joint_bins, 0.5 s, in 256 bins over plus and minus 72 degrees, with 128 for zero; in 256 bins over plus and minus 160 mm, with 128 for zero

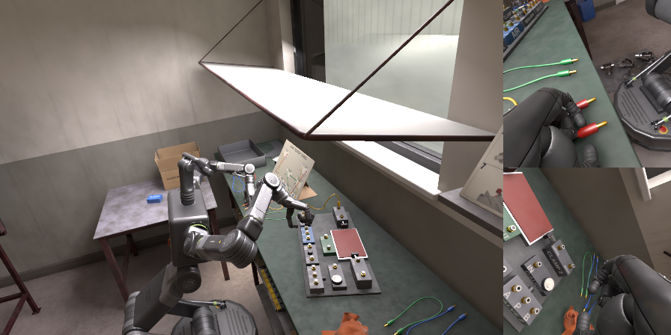R joints 150 57 -109 113 79 -101 45, 464 -344 266, -6 -42 -90, 99 -15 0, 14, tips 17 27 106, 17 67 108, 6 44 74, -10 40 66, -22 39 59. L joints 109 74 -111 93 134 -82 -69, 381 347 -3, -34 -3 -94, -7 100 -1, 14, tips 17 -27 106, 17 -67 107, 7 -44 74, -10 -40 66, -21 -39 60. Torso joints 179. Base. Camera 98 -1286 1025, 19 89 -42, 96 -27 -13

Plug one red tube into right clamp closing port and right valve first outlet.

128 128 128 128 128 128 128 38 128 128 128 128 128 128 128 128 128 128 128 128 128 128 128 127 128 128 127 128 128 127 14 128 123 128 129 134 128 128 128 128 128 128 128 128 128 128 128 128 128 128
